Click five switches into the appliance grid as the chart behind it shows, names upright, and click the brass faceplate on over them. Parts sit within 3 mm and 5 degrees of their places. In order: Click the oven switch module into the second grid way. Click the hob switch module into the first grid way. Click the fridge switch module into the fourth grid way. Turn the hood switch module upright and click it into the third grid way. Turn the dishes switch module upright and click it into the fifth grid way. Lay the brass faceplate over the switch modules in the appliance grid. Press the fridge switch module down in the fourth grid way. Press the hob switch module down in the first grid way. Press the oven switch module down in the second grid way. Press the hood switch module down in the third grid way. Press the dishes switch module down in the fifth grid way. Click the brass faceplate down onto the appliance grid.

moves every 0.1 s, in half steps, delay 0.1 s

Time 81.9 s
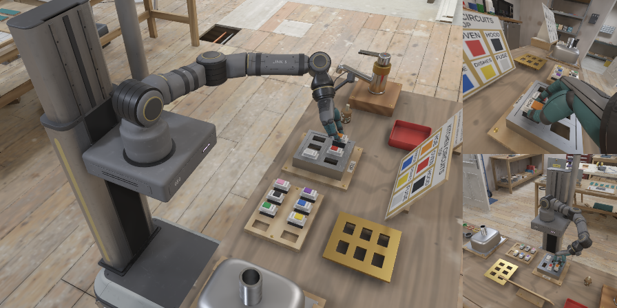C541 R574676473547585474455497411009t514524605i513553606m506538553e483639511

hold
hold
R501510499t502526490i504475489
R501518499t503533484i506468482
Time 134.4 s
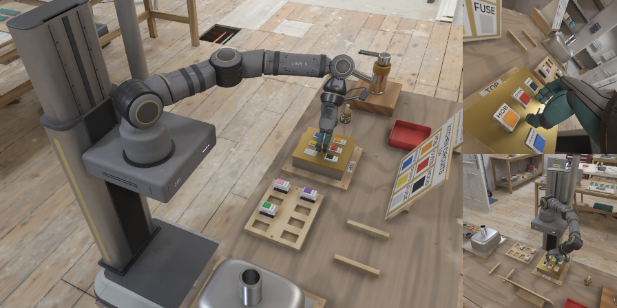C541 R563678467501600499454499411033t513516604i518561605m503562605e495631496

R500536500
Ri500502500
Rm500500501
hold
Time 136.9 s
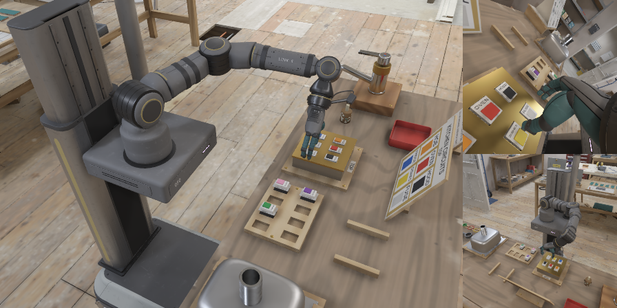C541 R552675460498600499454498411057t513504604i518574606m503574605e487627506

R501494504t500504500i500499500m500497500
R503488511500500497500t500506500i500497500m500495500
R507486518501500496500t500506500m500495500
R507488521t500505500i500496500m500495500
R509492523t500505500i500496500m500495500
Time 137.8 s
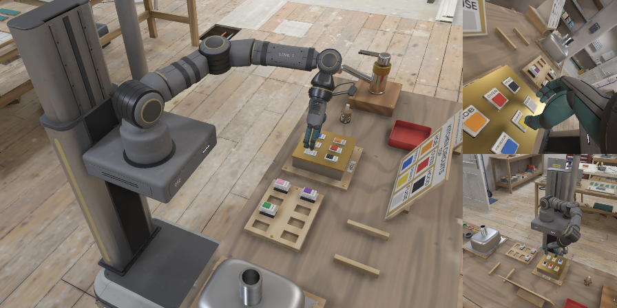C541 R554673466500600500454500411040t513513604i518568606m503564605e487626506

R509500523t500504500i500495500m500495500
R509500523i500494500m500495500
R510500524t500504500i500494500m500495500
R511500523i500494500m500495500
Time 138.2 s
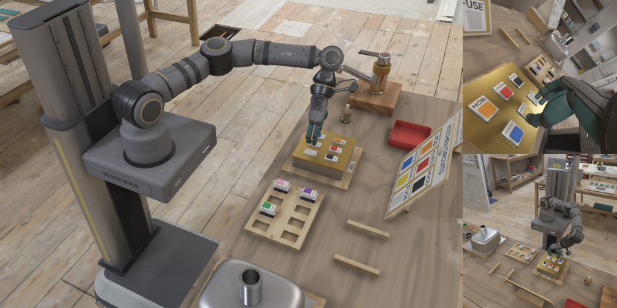C541 R556673470499600500454499411030t513517604i518562606m503558605e488626504

R510500521t500504500i500494500m500495500
R510500521t500504500i500494500m500495500
R509500523t500504500i500493500m500495500
R509500523t500504500i500493500m500495500
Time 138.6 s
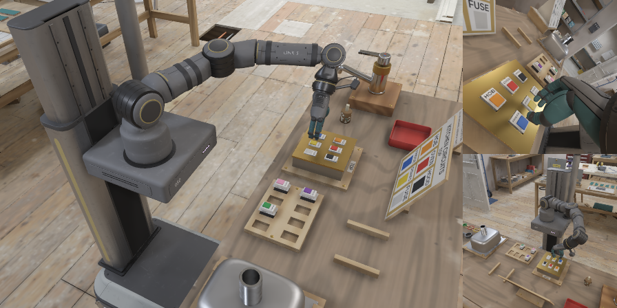C541 R558673474499600500454499411021t513521604i518555606m503553605e490627503

R509504520t500504500i500493500m500494500
R509506517t499504500i500493499m500494499
R509510514t499504500i500493499m500494499
R506506508t500505500m500496500
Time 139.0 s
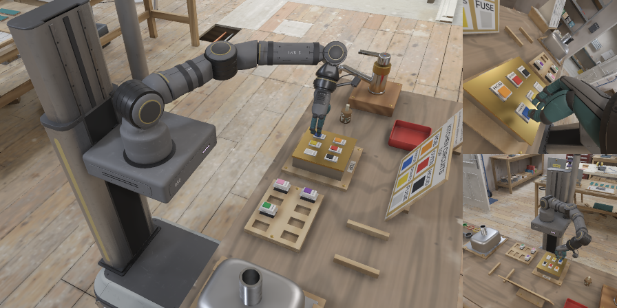C541 R560674478499600500454499411008t513526604i518546606m503546605e491628501

Rt500505500
Rt500505500i500499500
Rt500505500
Rt500505500
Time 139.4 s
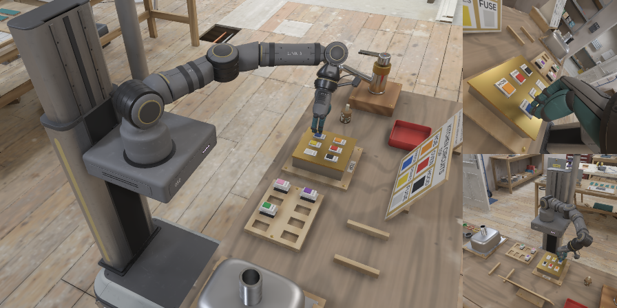C541 R561675480499600500454500411000t513531604i518542605m503542605e492629500

R499502499
R499510499t501509497i499493498m500497499
R497520497t502520491i498486494m501493496
R497526497t503523488i498483492m501492495
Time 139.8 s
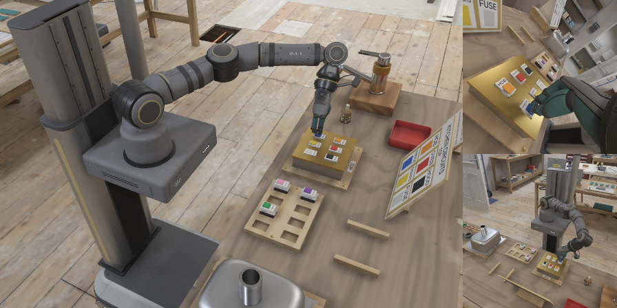C541 R561675480499600500454500411000t513534605i518543606m503542605e492629500

R499526496t502514494i498490495m500496497
R499528496t503517492i497489494m500495497
R499530499t506529483i497481489m500491495
R499534499
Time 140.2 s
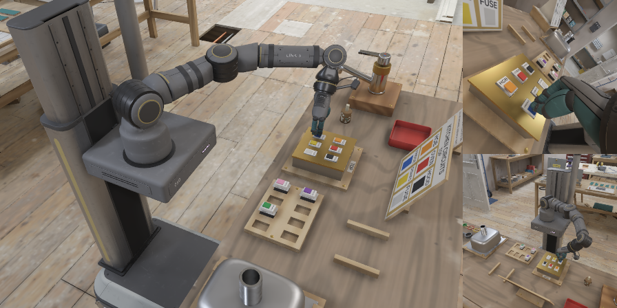C541 R561677479501600499454500411000t511538603i517539604m504540604e492629500

Ri499480489
R499534499t506527483
Rm501491495
R499534499t506526484i498483489
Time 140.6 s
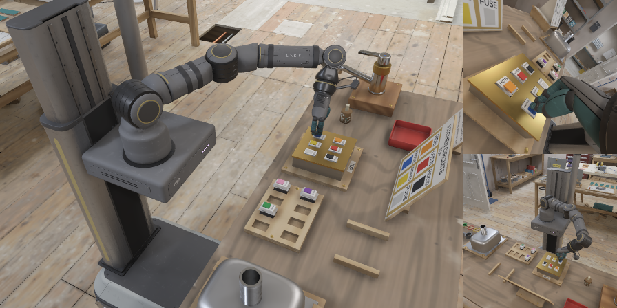C541 R560677480501600499454500411000t511540602i517537604m504540604e492630500

Ri498483490
Rt506525485
R499530499t506526484
R499514499
R500494497501498501500
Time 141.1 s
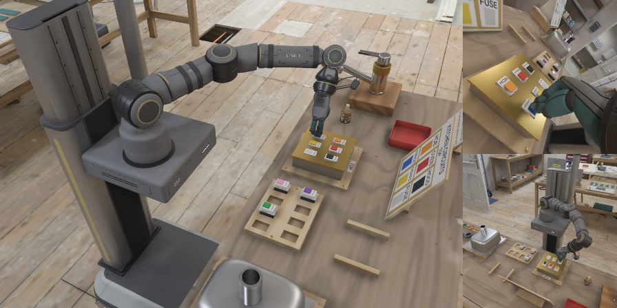C541 R561677480501600500454500411000t511540602i517537604m503539603e492630500

R511484491501486501500t506525485
R527478484500472500500m502492496
R541482476500454500500t506523487i498485491m502492496e504500499
R552490473500444500500t506522487
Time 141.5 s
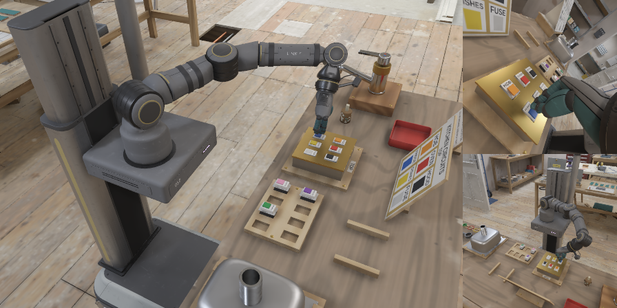C541 R563675478500600500463500407000t510541602i517537604m502540604e492628500

R552498473500442500500t506521488i498486492m502493496
R549500476500448500500t506523486i498485491m502492495
R532512481500464500500t506524485i498484490
R517522489t506523486i498485491
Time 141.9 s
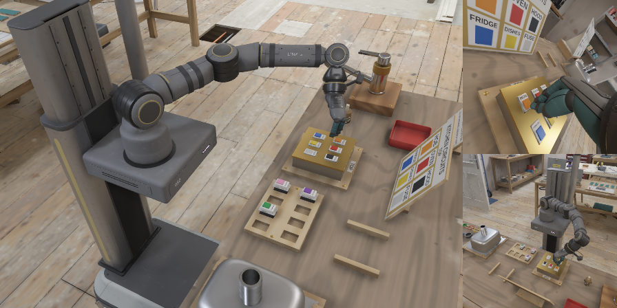C541 R572675474499600500496500400000t511541602i517537604m503540604e492629500

R506528494499494499500t503516491i499490495m500494497
R501528499t501508495i500495498m498497499
R501526499t502509495
R500528500t504520488i499487493m500494497
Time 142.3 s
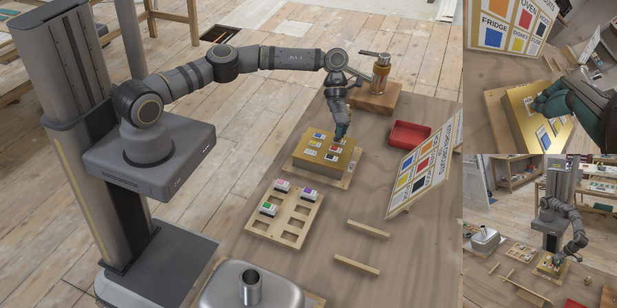C541 R573677473500600499501499400000t511540602i518536603m503539603e492630500

R500530500t505526484i497485491m501492496
R500532500
Rt506525485i498485490
hold
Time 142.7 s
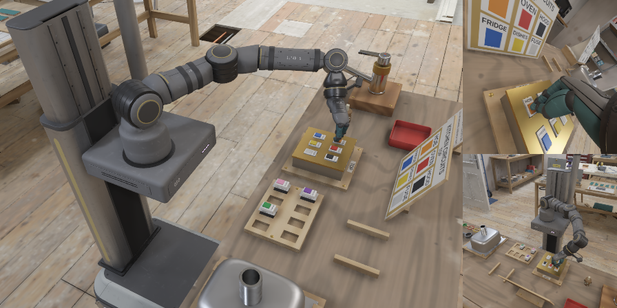C541 R573677473501600499501499400000t511541601i517535603m505539603e492630500

hold
Ri498485491
hold
R501528501501500501500
R501512501
R500494497501502501500
R493484485501512501500
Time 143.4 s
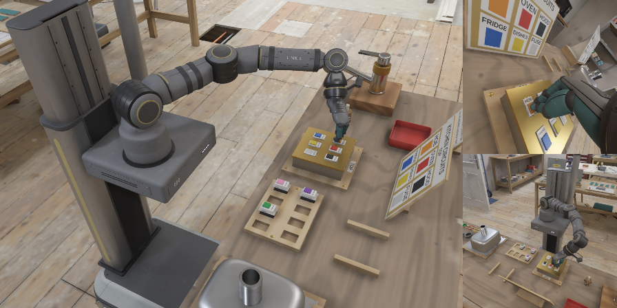C541 R573677473500600499501499400000t512541601i517535603m505539603e492630500

R484478468500526500500
R474482452500536500500m499491495
R473494448500538500500
R481510462500528500500
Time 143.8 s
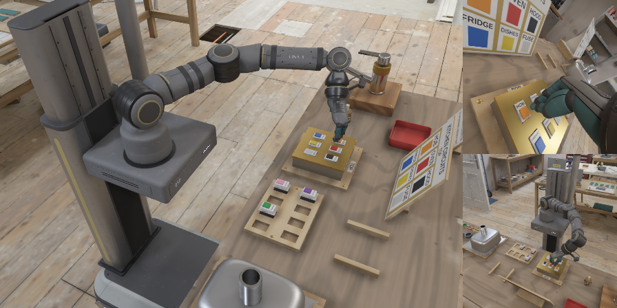C541 R571675469500600500489500401000t512541602i517536603m505540604e493628498

R490522479t505524486i498485491
R497528492t505523486
R500528497t504520489i499488494m500493497
R499526499t505519490
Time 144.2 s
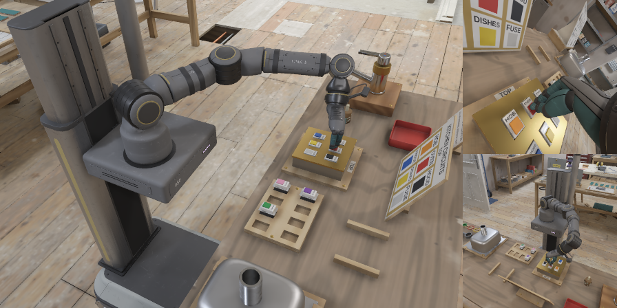C541 R569677464500600500477500403000t511542602i517536603m504540603e494629497

R500528500t505522487i498487492m500492496
R499530499t506525484i498484489m500491495
R499532499
R499532499i498485491
Rt506524485
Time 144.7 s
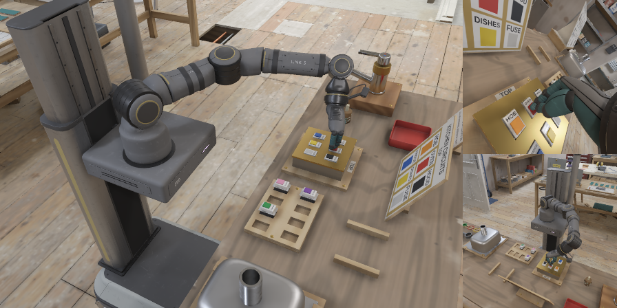C541 R569677464501600499477499403000t511542601i517534602m504540603e494629497

hold
hold
R500510497t506522486
R497492494501502501500e500502503
R490482482501514501500
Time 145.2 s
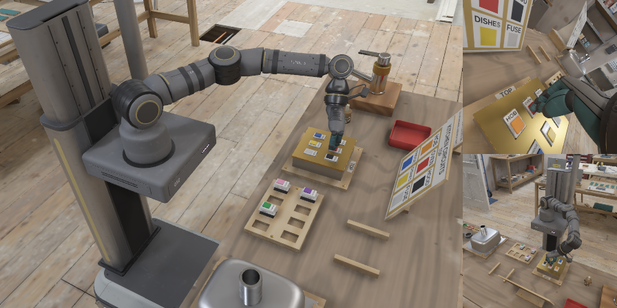C541 R569678464500600499477499403000t511544600i517533602m503540602e494629496

R483476466500526500500m501491496
R477482452500536500500
R476496448500536500500
R481512462500526500500
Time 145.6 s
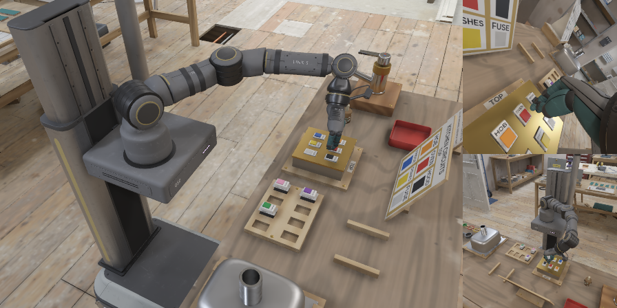C541 R567675459500600500465500406000t511544600i517533602m503540604e495629494

R489522480500514500500
R496528493
R500526497t505518490i499489493m501492496
R501526499t503512495i500494495m501495498
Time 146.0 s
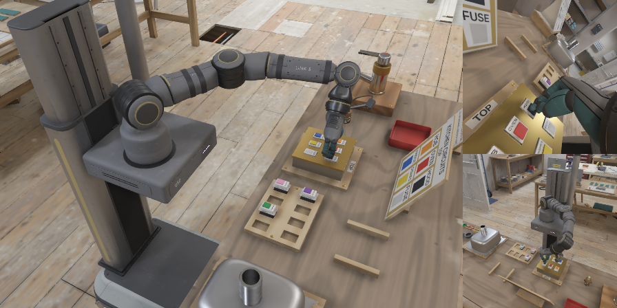C541 R564677455500600500454500411000t511545600i517534602m503539603e496630492

R503526500t502504500i501499497m500499500
R503528500t503513494i500492495m500496499
R503528503t504520487i499488492m500494498
R504526504t504520487i499490495
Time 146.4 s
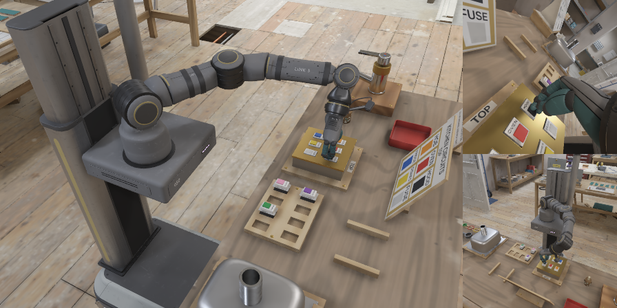C541 R564678454500600499454499411000t512546601i517533600m504536600e497630492

Ri499490495
hold
Rt506520486i499490495
Ri499490495
R504522507
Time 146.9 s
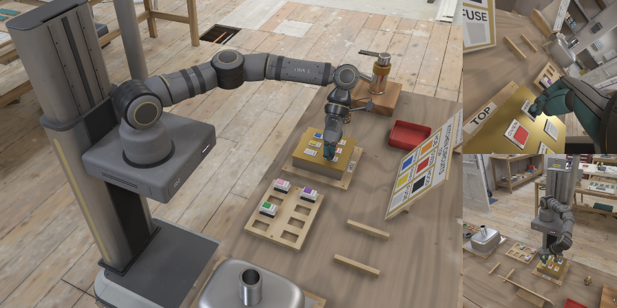C541 R564678453501600499453500412000t511545601i517531599m504533600e497630492

R504506507m500499500
R501488510t504515492i500494496m499501502
R493480521t503508498i500498498m499503504
R481474537t503507497m499503503
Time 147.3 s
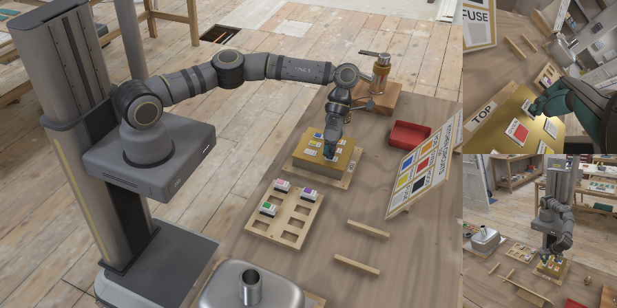C541 R564678454500600500454500411000t511545600i517533601m504532599e497630492

R469480551t505515492i500491494m499501501
R467490560t505512493i500492496m499502501e467496554
R465498561t506517489i500489494m500501500
R467504557t506517489m500499500
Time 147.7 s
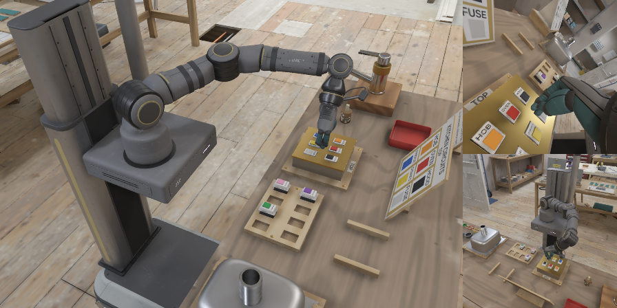C541 R560674462500600500454500411000t510546600i516534601m504533600e492627499

R476514538t506519487i499487492m500499499
R489522520t505515490i499489493m500499500
R496528504t503509496i500494496m499503501
R500526500t502502501i501499498m499506503
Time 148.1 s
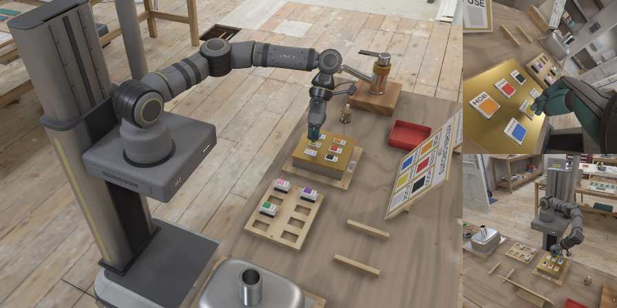C541 R556676470500600500454500411000t511547600i517533601m504533599e488628506

R499522499t501494504i502505500m498509504
R499524499t502503499i501498497m499504502
R499528496t504513491i498491494m500498499
R500530494t504516488i497488494m500496498
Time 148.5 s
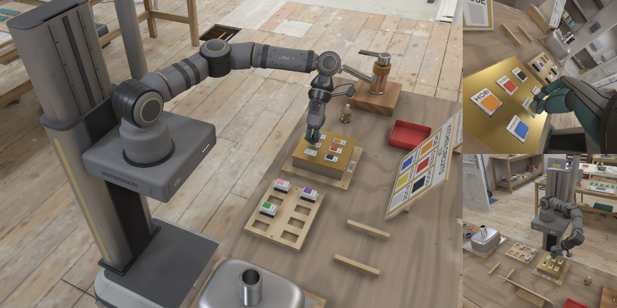C541 R556678471501600499454499411000t512549600i519536600m503537601e487629506

Ri498490496
Rt505512492i500492498m500500502
Rt503509494
Ri499493497
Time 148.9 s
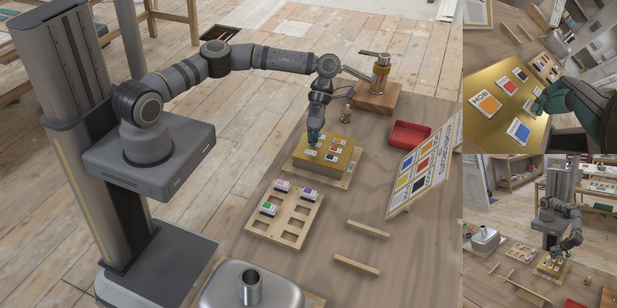C541 R555679470501600500454500411000t513554596i516530598m504532598e488629506

Rt503510493i499492497m500500501
R501520501t503509493i499493497
R501506501t502498500i501502502m499507503
R501490501t500478507i503519507m499522506
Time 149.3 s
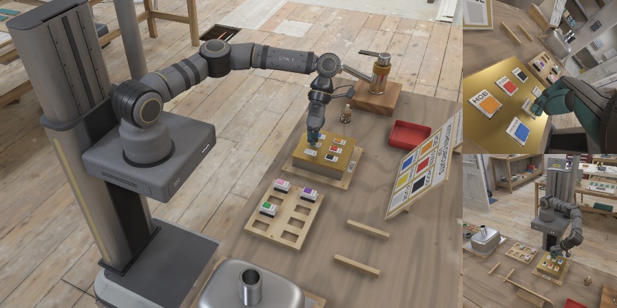C541 R556678470501600500454500411000t513553595i516530599m504531599e487629506

R504478499t499464509i503531506m499527505
R508470494t498463510i502529504m497530506
R511474491t498466509i502527502
R514484491t500480504i500513501m499511502
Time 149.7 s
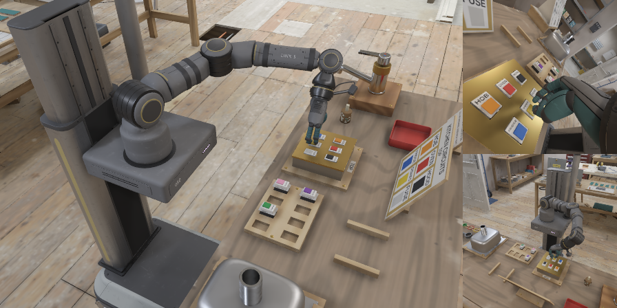C541 R557675470500600500454500411016t511527603i519555604m502556603e488627505

R514494491
R514498491i499501501m501501501
R514500491i499499500
R515500493t501500500i499499500
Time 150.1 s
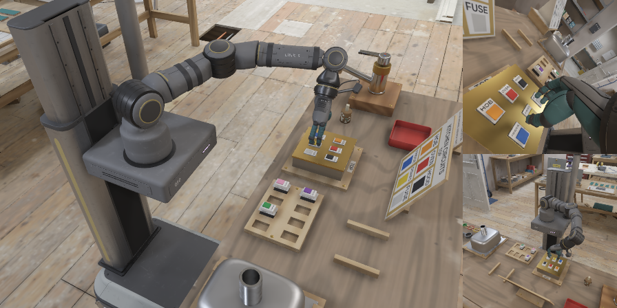C541 R559674469500600500454500411035t511515605i519564605m502563605e490627502

R515500493t501501499i499499500m501499500
R515498490
R515498490
R514498491
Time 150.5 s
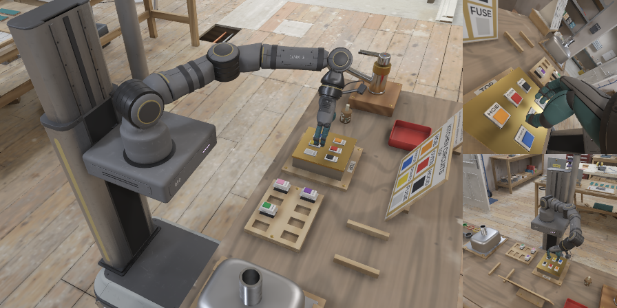C541 R562674468500600500454500411033t512516604i518563605m503562605e493628498

R508500494
hold
hold
hold
R501510499
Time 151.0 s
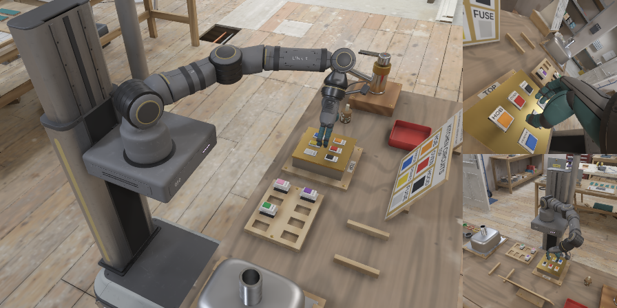C541 R563674467500600500454500411033t512516604i518562605m503562605e495628496

R501520499
R501528499
R500530497
R500528497
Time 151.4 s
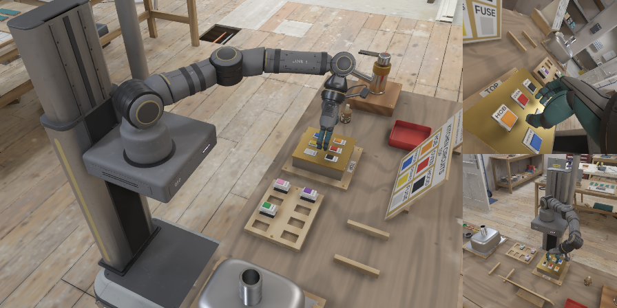C541 R564676467500600500454500411033t512516604i518562605m503562605e495629495

R500526497
R500526500t501502500i500499500
R500530500t502511498i499494499m500497499
R500532500t502521495i499488498m500494499
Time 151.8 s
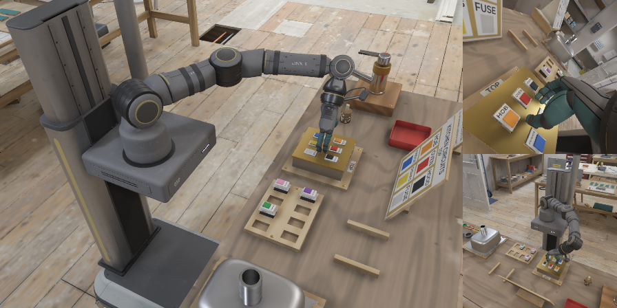C541 R564679467501600499454500411033t512516604i518562605m503562605e495630495

R500532500t503528492i499482496m500491498
hold
Rt501509498i500489498m500498500
Rt499478506i500506502m500508502
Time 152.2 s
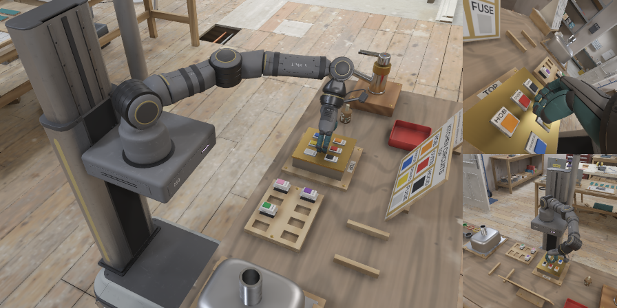C541 R563679465501600497453498412002t514541597i517556603m503553603e495631496

Ri501508503
Rt499480505i500508503m500510503
Ri500504503m500507503
R503516503t498480502i500510502m500512502
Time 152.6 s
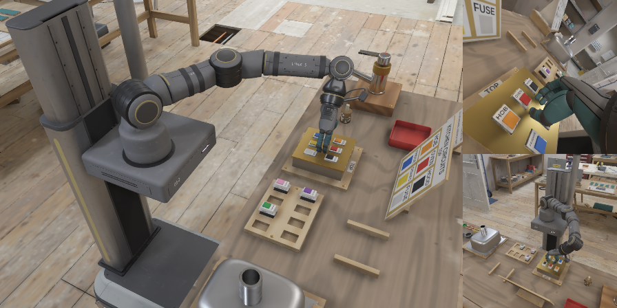C541 R563679466501600497454498411019t514527602i518560604m503559604e495631496

R503500503t498472501i500517501m500519501
R501482501t498470500i500520500m500521500
R500466500t499474498i500520499m500517499
R499462499t500491499i500505499m500503500e499486499
